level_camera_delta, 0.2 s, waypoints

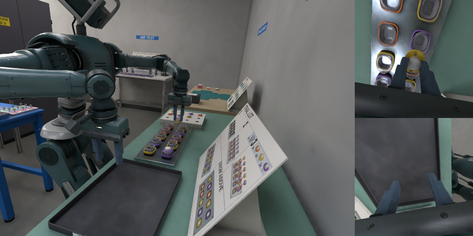R -170 283 467, 3 99 11, -97 0 24, 50. L 26 298 900, 0 100 0, 97 0 -24, 22. Base. Camera 414, 2 31 95, 100 -7 0

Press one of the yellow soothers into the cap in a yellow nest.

R500500500 L465499443500500500490 B500500500
